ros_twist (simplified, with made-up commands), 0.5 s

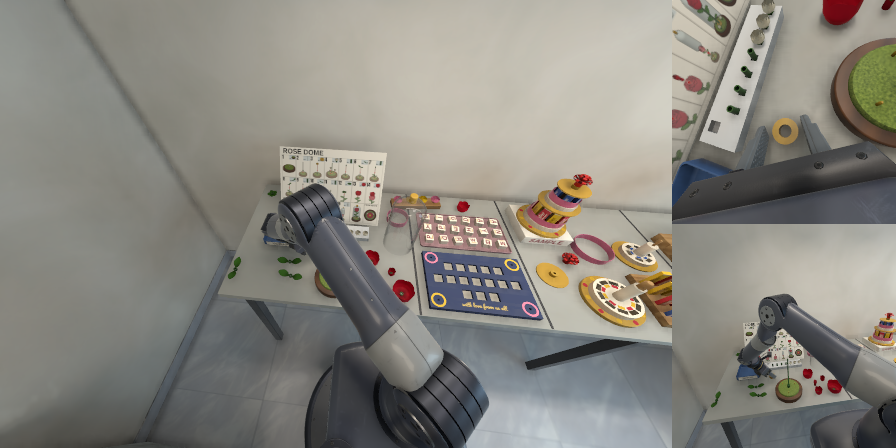R 521 290 24, 27 -49 -83, -87 -49 0, 48. Base. Head 6 50. Camera 18 163 779, 63 6 -77, 10 -100 0

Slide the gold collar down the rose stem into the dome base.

twist: {linear: {x: 0.000, y: -0.001, z: -0.009}, angular: {x: 0.00, y: 0.00, z: 0.00}}
gripper: {position: 0.048}
cmd_vel: {linear: {x: 0.000, y: 0.000}, angular: {z: 0.000}}
head: {pan: 0.00, tilt: 0.00}
